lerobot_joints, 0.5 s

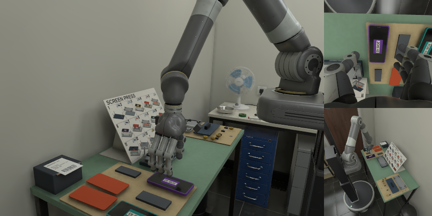R joints -42 37 -2 120 -3 26 -56, 406 300 107, 1 1 -100, 5 100 1, 104, tips 0 -65 176, 30 62 178, 0 62 178, -30 62 178. Torso joints 877. Base. Camera 89 968 481, 46 -85 -24, -88 -48 2
{"j1.pos": -42.2, "j2.pos": 36.8, "j3.pos": -1.6, "j4.pos": 119.9, "j5.pos": -3.4, "j6.pos": 26.3, "j7.pos": -56.1, "grip.pos": 68, "thumb_x.pos": 0.0, "thumb_y.pos": -65.0, "thumb_z.pos": 176.0, "index_x.pos": 30.3, "index_y.pos": 62.5, "index_z.pos": 178.1, "middle_x.pos": 0.0, "middle_y.pos": 62.2, "middle_z.pos": 178.2, "ring_x.pos": -30.3, "ring_y.pos": 62.2, "ring_z.pos": 178.3, "t1.pos": 876.8, "forward.pos": 0.0, "left.pos": 0.0, "turn_left.pos": 0.0}

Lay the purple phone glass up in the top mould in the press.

{"j1.pos": -41.4, "j2.pos": 38.9, "j3.pos": -1.0, "j4.pos": 119.4, "j5.pos": -2.8, "j6.pos": 24.5, "j7.pos": -56.0, "grip.pos": 58, "thumb_x.pos": 0.0, "thumb_y.pos": -54.0, "thumb_z.pos": 176.0, "index_x.pos": 30.3, "index_y.pos": 53.5, "index_z.pos": 178.1, "middle_x.pos": 0.0, "middle_y.pos": 53.2, "middle_z.pos": 178.2, "ring_x.pos": -30.3, "ring_y.pos": 54.2, "ring_z.pos": 178.3, "t1.pos": 876.7, "forward.pos": 0.0, "left.pos": 0.0, "turn_left.pos": 0.0}
